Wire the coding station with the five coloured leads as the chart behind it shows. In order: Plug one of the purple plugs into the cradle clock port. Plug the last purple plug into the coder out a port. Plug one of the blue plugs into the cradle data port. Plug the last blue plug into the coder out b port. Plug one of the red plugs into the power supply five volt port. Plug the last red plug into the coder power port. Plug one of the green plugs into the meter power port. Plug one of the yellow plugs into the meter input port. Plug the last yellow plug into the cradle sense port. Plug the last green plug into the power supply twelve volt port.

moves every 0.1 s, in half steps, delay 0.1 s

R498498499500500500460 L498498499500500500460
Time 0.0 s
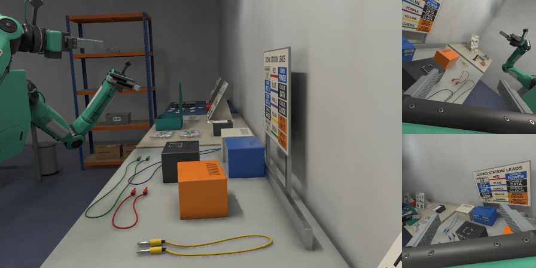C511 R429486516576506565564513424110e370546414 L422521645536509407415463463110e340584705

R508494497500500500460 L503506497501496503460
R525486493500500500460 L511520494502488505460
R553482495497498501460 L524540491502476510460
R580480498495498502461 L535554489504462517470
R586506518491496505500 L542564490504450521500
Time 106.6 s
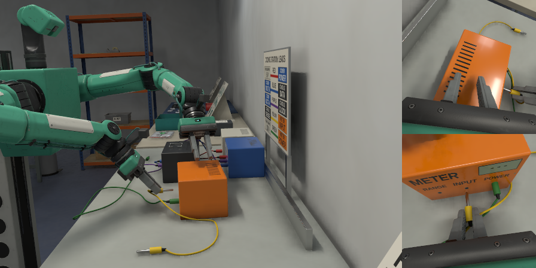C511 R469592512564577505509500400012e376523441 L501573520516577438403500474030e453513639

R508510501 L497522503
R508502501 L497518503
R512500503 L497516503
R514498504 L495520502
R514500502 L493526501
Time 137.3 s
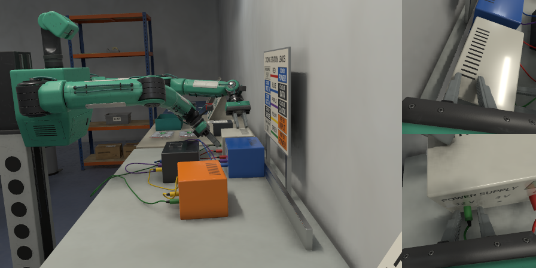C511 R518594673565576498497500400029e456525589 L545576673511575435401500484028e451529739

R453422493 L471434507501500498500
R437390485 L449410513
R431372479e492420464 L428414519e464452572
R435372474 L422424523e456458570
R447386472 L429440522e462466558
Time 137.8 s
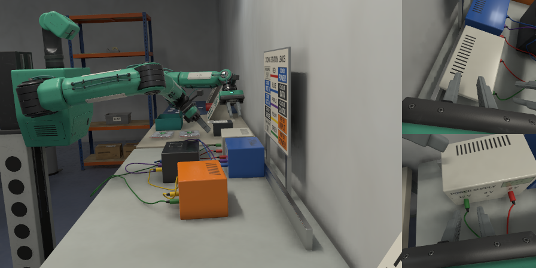C511 R506574671565576499498500400029e455511582 L536562676511576436401501484030e445520751

R456406476 L443454516
R468432484 L460466511
R479456489 L473478508
R488478493 L484490502
L494496499
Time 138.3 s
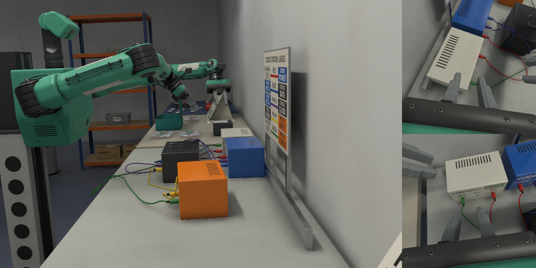C511 R496552666565576498497500400029e452498575 L523551680511576436401501484030e437514763

hold
hold
hold
hold
hold
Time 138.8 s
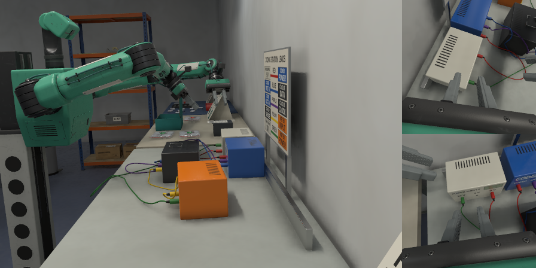C511 R496551666565576498497500400029e452497575 L523550680511576435401500484030e436514764

R497498497
hold
hold
hold
hold
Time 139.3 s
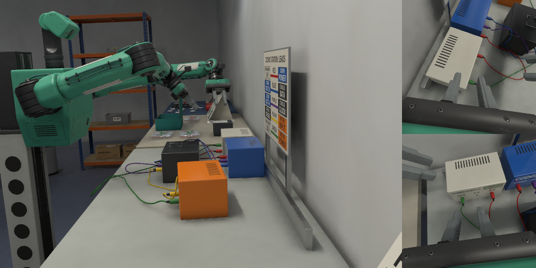C511 R496551666565576498497500400029e452497575 L523550680510576435401500484030e436514764

done
